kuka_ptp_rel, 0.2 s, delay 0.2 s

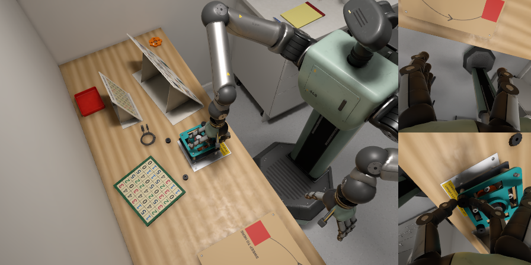R joints 125 35 -130 116 -62 15 -163, 493 -210 119, 4 -2 -100, 85 -53 5, 21, tips 0 -23 143, 23 103 128, 0 15 146, -23 103 128. L joints 151 47 -132 120 -78 36 -118, 440 282 278, 0 0 -100, 0 -100 0, 126, tips 0 76 145, 23 -74 147, 0 -74 147, -23 -74 147. Torso joints 697. Base. Camera 888 263 1222, -29 -43 -86, -80 61 -4

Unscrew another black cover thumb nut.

R: PTP_REL {A1 -1.89, A2 0.26, A3 2.86, A4 -1.18, A5 -3.28, A6 0.46, A7 22.89}
R: GRIP(24.6)
R: SET_thumb({thumb_x 0.0, thumb_y -1.3, thumb_z -0.6})
R: SET_middle({middle_x 0.0, middle_y 1.1, middle_z 0.1})
L: PTP_REL {A1 -0.04, A2 -0.03, A3 -0.01, A4 -0.06, A5 0.01, A6 0.00, A7 -0.03}
